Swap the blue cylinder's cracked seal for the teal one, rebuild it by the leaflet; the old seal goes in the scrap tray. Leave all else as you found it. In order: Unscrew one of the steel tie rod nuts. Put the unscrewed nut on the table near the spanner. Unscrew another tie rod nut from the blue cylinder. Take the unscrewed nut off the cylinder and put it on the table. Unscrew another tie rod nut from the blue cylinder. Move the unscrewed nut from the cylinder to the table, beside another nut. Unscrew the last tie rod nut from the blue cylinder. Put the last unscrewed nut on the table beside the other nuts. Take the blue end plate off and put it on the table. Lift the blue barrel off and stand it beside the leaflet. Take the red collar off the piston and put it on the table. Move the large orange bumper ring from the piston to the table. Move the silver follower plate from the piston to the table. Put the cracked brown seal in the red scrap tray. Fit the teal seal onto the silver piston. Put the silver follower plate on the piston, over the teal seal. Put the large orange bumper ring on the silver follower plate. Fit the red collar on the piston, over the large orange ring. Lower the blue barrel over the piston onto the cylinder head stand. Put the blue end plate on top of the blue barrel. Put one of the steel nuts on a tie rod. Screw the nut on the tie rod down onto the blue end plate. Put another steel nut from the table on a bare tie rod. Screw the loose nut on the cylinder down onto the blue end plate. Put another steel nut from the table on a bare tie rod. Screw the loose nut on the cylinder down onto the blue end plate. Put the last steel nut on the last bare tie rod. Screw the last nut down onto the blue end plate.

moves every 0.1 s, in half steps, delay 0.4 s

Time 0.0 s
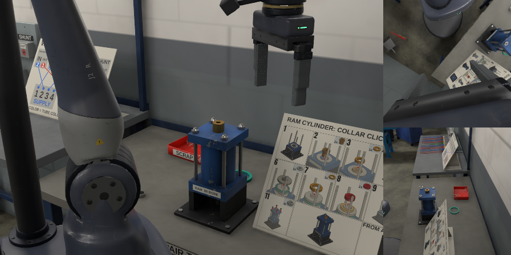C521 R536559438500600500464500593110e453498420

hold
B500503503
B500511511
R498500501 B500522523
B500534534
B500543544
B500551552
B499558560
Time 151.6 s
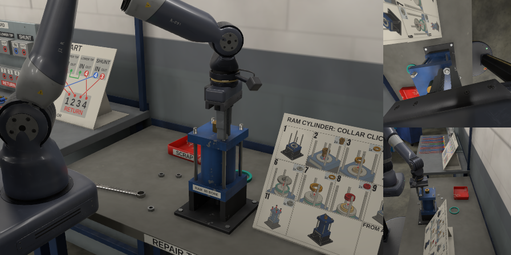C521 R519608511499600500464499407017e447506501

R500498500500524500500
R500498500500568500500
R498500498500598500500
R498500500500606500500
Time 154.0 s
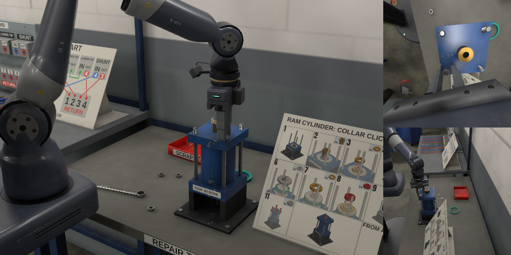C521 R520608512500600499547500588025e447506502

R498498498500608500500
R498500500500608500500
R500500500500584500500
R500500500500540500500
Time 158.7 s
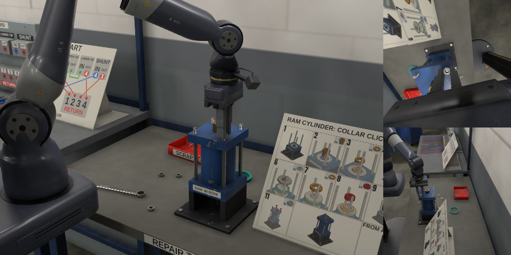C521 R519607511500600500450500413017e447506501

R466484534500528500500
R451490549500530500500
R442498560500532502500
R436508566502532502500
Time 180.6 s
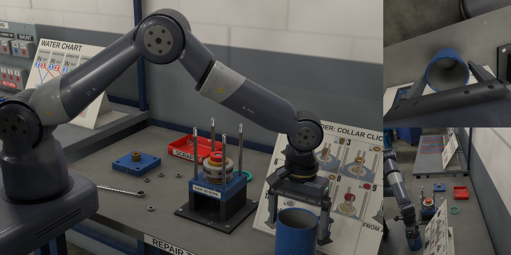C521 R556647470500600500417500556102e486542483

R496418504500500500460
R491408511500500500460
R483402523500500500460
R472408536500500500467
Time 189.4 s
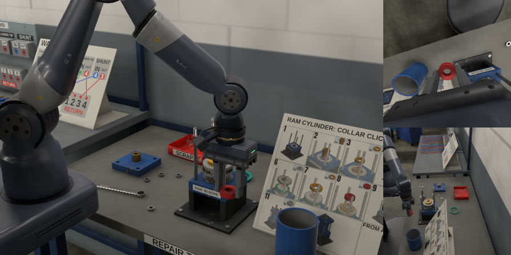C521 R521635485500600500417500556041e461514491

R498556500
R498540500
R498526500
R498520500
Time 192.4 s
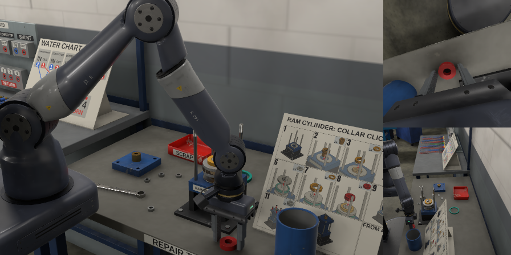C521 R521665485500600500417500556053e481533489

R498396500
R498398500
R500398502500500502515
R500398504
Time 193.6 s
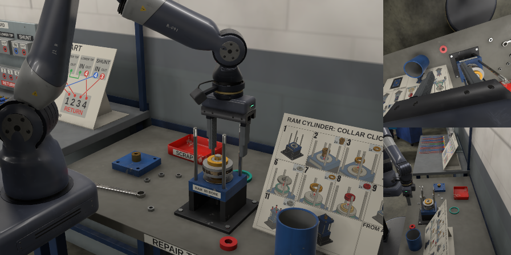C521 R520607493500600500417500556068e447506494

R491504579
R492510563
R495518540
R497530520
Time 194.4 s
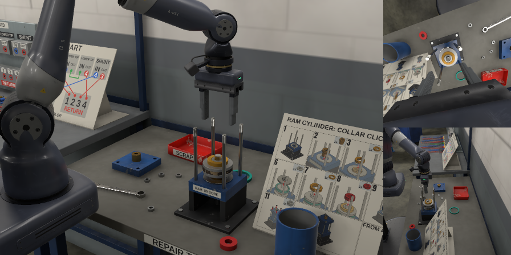C521 R517604525500600499417500556068e444505505

R500564498
R498552498
R498540500
R498530500
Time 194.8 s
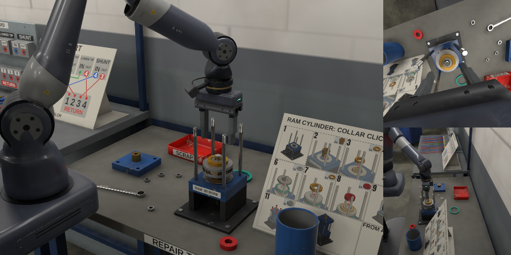C521 R517618526500600500417500556068e450508508

R498520500
hold
hold
R500498498500500500470
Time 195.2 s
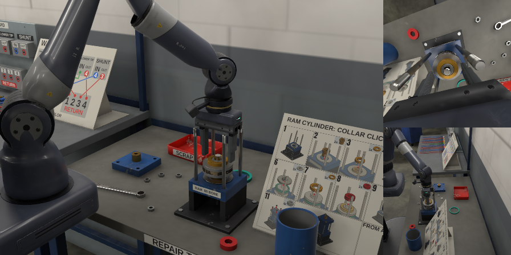C521 R517629526500600500417500556068e457512509

hold
hold
hold
R498500500
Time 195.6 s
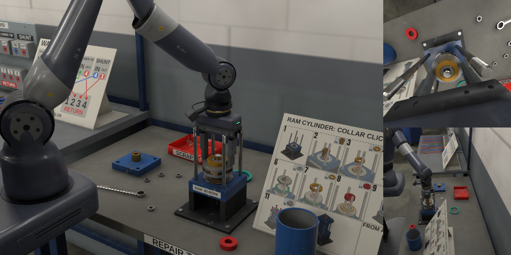C521 R517631526500600500417500556068e458513510

hold
hold
hold
hold
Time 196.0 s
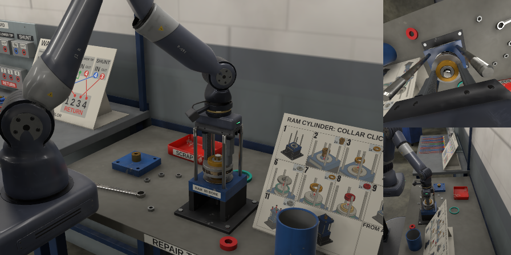C521 R517631526500600500417500556053e458513510

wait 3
R500482500
R500464500
R500446498
R500434498
R500420500
R498416500
R498422500
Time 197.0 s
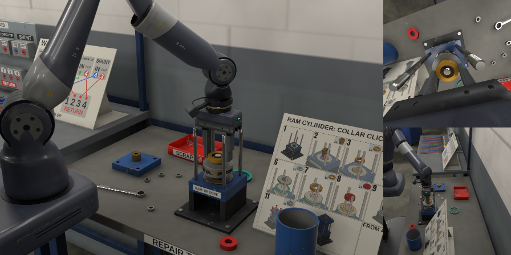C521 R517627526500600500417500556053e456512509

R500438502
R497456516
R492470533
R490478555
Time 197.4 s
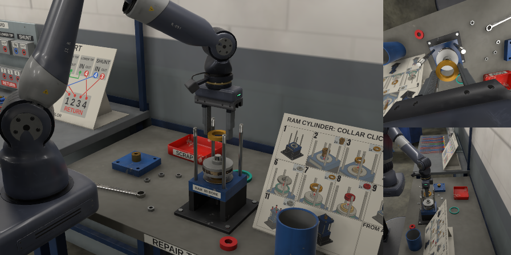C521 R517611526500600500417500556053e448507507

R485484573
R482494589
R480508598502500500500
R480530598
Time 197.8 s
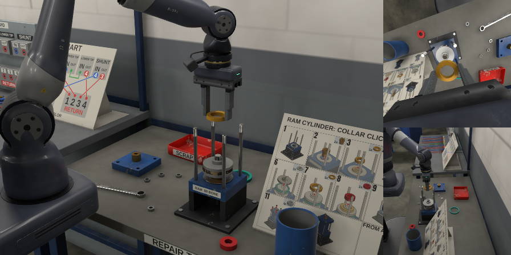C521 R516600529500600500417500556053e443505507

R480550588
R485568573
R488584559
R491594543
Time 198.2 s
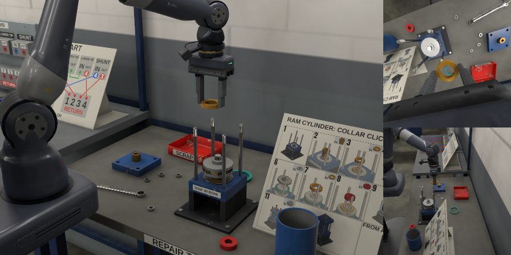C521 R513599548500600499417500556053e443506513

R492600531
R495604520
R497606512
R496602506
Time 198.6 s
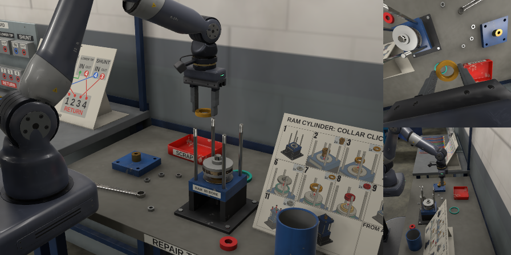C521 R510614565500600500417500556053e449512524

R496602500
R500590498
R500578498
R500558498
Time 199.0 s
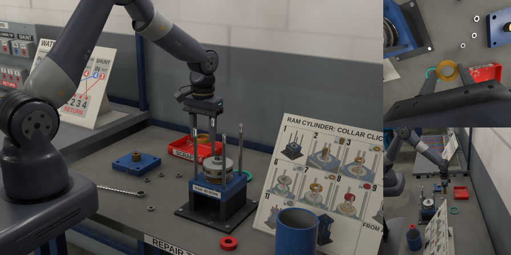C521 R509636570500600500417500556053e458521533

R500544498
R500530498
R498522498
R498518500
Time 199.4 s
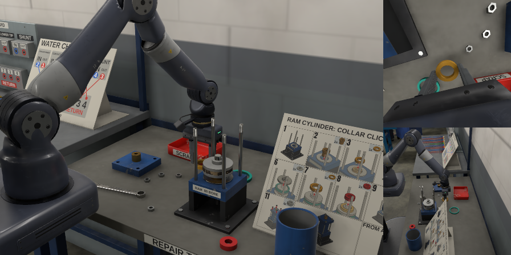C521 R508657571499600500417500556053e466532539

R498516500
R500508498
R500504498
hold
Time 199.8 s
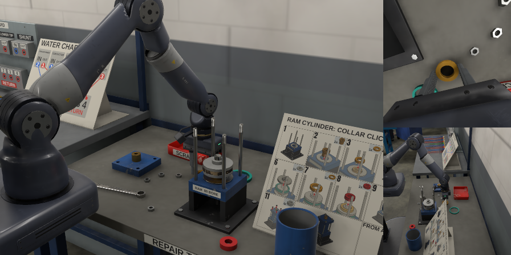C521 R508665570500600500417500556053e469537541

hold
hold
R500500500
hold
hold
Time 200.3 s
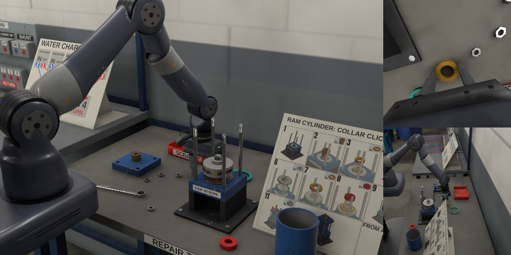C521 R508667571500600500417500556053e469539542

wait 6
R500498498500500500512
hold
hold
hold
R498488498
R498470498
R498446498
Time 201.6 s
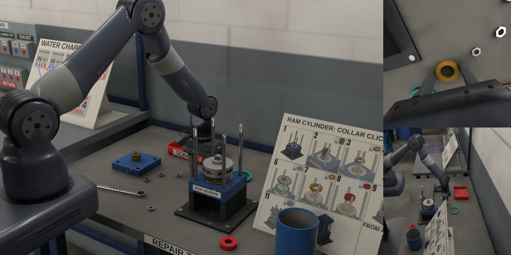C521 R509667571500600500417500556065e469539542

R498426498
R498410498
R500398498
R500392498
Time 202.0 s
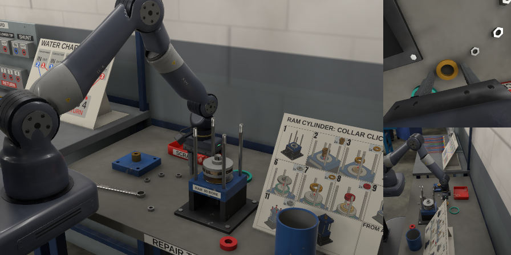C521 R509664571500600500417500556065e468537541

R500390498
R500390496500500500529
R501392490
R504400476
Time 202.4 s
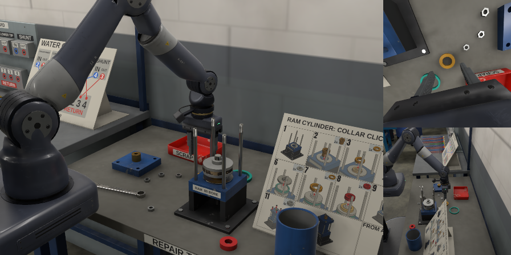C521 R508645571500600500417500556065e461525535

R509406455
R514420433
R516438415
R518460405
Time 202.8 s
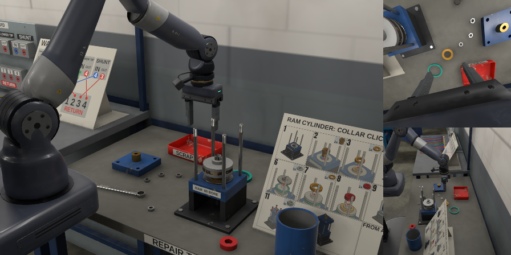C521 R509621570500600500417500556079e452515528

R519476398
R519488398
R518498405
R515506421
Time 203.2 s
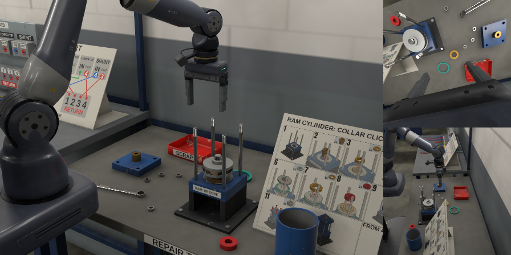C521 R511604556500600501417500556094e445508517

R512510439
R507522459
R503540482
R500558498
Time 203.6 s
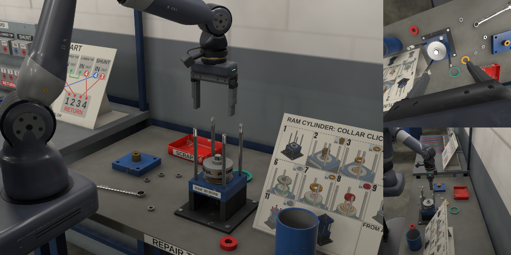C521 R515601535500600501417499556094e443505508

R498574500
R500580500
R500574500
R498560500
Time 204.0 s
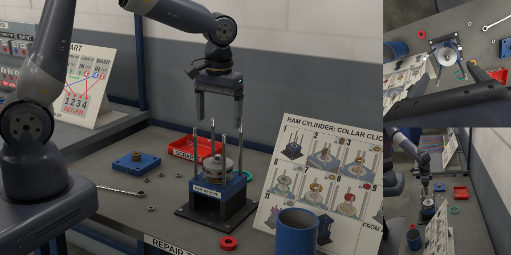C521 R517606525500600501417500556094e446506506

R498548500
R498538500
R498532498
R498522498
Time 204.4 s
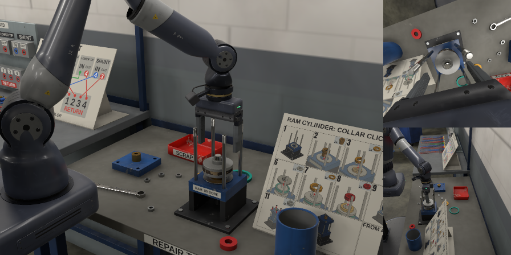C521 R517623526500600500417500556094e454510508

hold
R500500500
R500498500500500500469
hold
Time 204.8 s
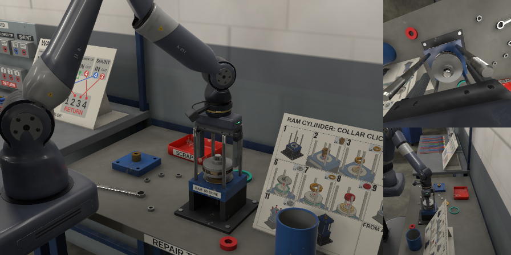C521 R517632526500600500417500556094e459514510

hold
hold
hold
hold
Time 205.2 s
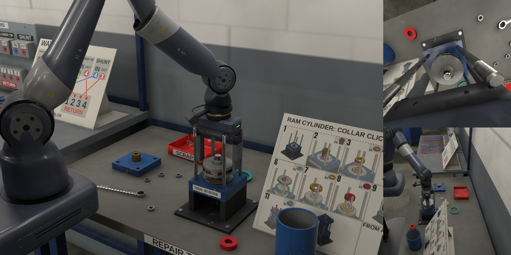C521 R517633526500600500417500556093e459514510

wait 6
R500482500
R500462500
R498450498
R498448498
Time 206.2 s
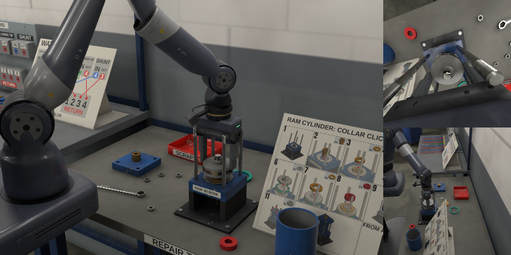C521 R517633526500600500417500556078e459514510

R500436500
R500424500
R500422500
R498426500
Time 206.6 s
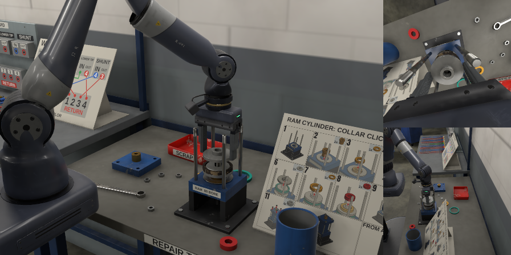C521 R517625526500600500417500556078e456512509

R496440502
R492456507
R479468517
R464476530
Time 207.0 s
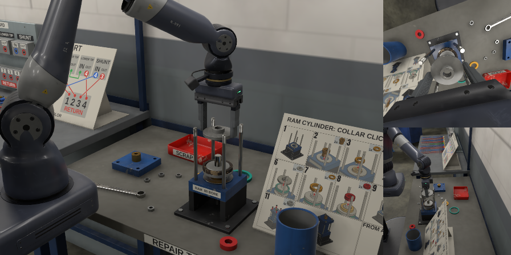C521 R517609526500600500417500556078e448507507

R447482546
R436488556
R428502561
R426520563
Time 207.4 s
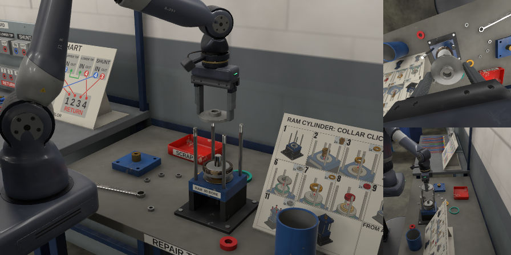C521 R514600529500600500417500556078e442504506

R434542557
R441560550
R451578541
R464586530
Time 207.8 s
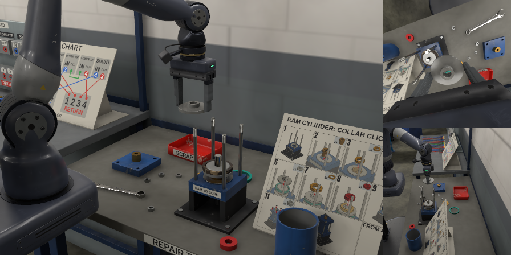C521 R500600541500600500417500556078e433502507

R473594522
R481598515
R487598509
R492600505
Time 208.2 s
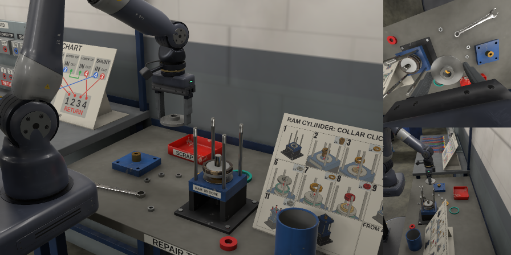C521 R488614552500600500417500556078e433502513

R496598502
R498596500
R498584498
R500568498
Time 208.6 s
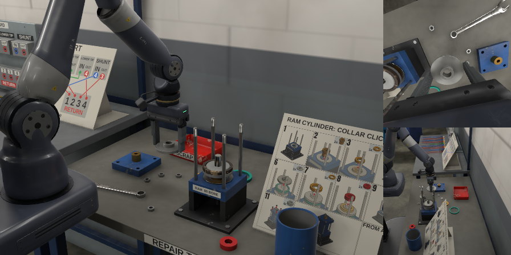C521 R484636555500600500417500556078e443508523

R500554498
R500540498
R500526500
R500520500
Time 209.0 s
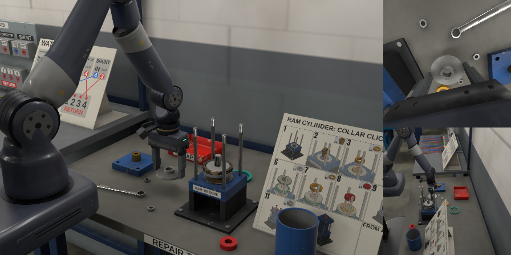C521 R484656556500600500417500556078e455519533

R498516498
R500514498
R500508498
hold
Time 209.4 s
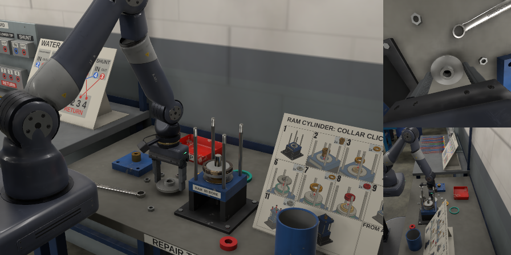C521 R484665556500600500417500556078e460526537

hold
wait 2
R500498498
hold
hold
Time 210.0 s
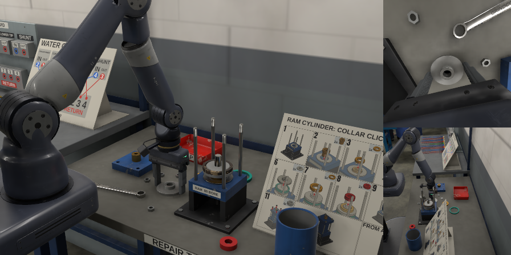C521 R484667556500600500417500556078e462528539

hold
R500500500500500500512
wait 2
R498498498
R498492498
R498476498
R498456498
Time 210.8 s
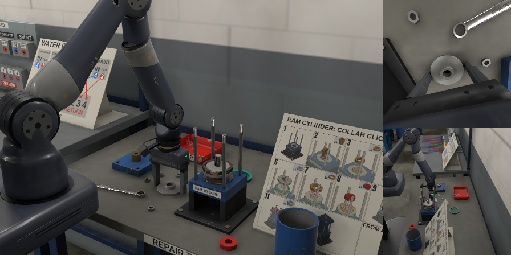C521 R484667556500600500417500556090e462528539

R500434500
R500418500
R500404498
R498400498
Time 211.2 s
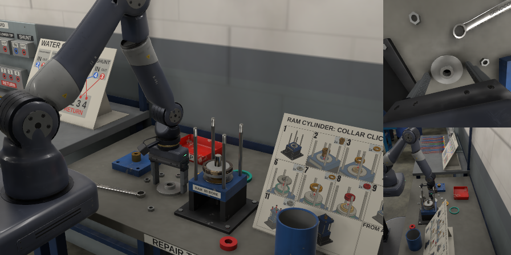C521 R484665556500600500417500556090e461527538

R500398500
R500396500500500500504
R502396498
R506398494
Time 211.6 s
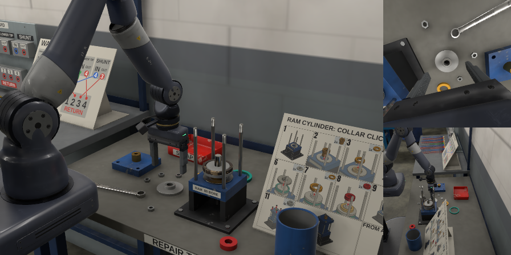C521 R484648556500600500417500556090e451515530

R515400487
R525408478
R540418465
R553434454
